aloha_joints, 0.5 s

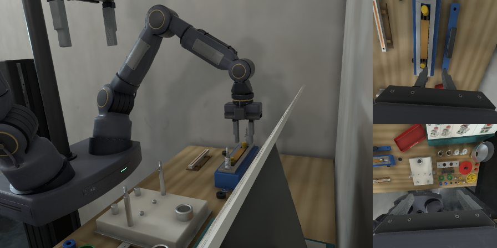R joints -36 5 -8 75 -18 108 23, 360 -182 478, 0 0 -100, 0 -100 0, 110. L joints -13 40 -22 83 -7 57 90, 539 242 151, 1 0 -100, 100 0 1, 35. Torso joints 551. Base. Camera 765 -595 445, -44 86 -26, 90 44 -7
[-0.229, 0.698, -0.378, 1.453, -0.126, 0.997, 1.571, 0.31, -0.622, 0.094, -0.140, 1.314, -0.312, 1.889, 0.406, 1.00, 0.551, 0.000, 0.000, 0.000]

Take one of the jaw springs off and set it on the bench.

[-0.333, 0.706, -0.386, 1.653, -0.136, 0.836, 1.691, 0.31, -0.622, 0.095, -0.140, 1.312, -0.312, 1.888, 0.406, 1.00, 0.551, 0.000, 0.000, 0.000]
